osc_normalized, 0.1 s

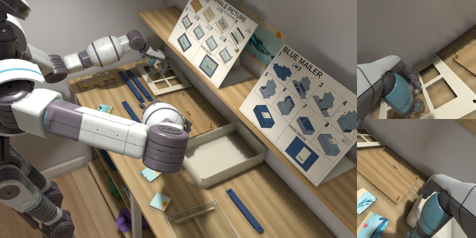R 606 -173 134, -1 1 -100, 99 16 -1, 119, tips 21 -14 152, 30 130 154, 6 130 155. L 810 360 80, 3 -1 -100, -100 8 -3, 28, tips 21 -34 153, 34 -82 154, 9 -82 154. Base. Camera -12 -1177 1342, 39 62 -68, 87 -50 5

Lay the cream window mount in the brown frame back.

[0.000, 0.000, 0.000, 0.000, 0.000, 0.000, -1.00, 0.000, 0.000, 0.000, 0.000, 0.000, 0.000, 0.000, 0.000, 0.000, 0.055, 0.050, -0.018, 0.007, -0.014, 0.004, 0.53, 0.000, 0.000, 0.000, 0.000, 0.000, 0.000, 0.000, 0.000, 0.000, 0.000, 0.000, 0.000]
